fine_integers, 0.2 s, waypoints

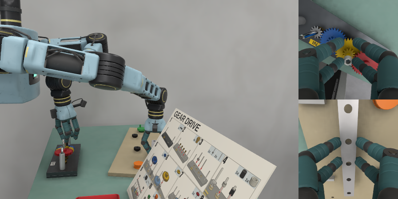R 551 -37 52, 0 0 -100, -96 29 0, 19, tips 19 -17 131, 19 18 131, -19 18 130, -19 -17 131. L 227 22 106, 13 12 -98, 46 -89 -4, 12, tips 19 14 131, 19 -14 131, -19 -14 131, -19 14 131. Base. Camera 274 -947 424, 26 95 -17, 97 -26 3
55120,-3651,5219,18686,-25237,-35,1866,1875,-1686,13053,1857,1799,13074,-1857,1810,13048,-1857,-1685,13065,22654,2176,10606,-29627,-7189,-2401,1163,1862,1399,13099,1857,-1384,13067,-1857,-1417,13059,-1857,1405,13097,0,0,0

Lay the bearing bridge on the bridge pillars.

55098,-3648,5274,18691,-25245,-26,362,1876,-704,12678,1857,162,12429,-1857,367,12485,-1857,-179,12491,22625,2227,9376,-29627,-7187,-2401,1199,1862,1415,13104,1857,-1414,13078,-1857,-1039,12995,-1857,1040,12921,-5,1,-1
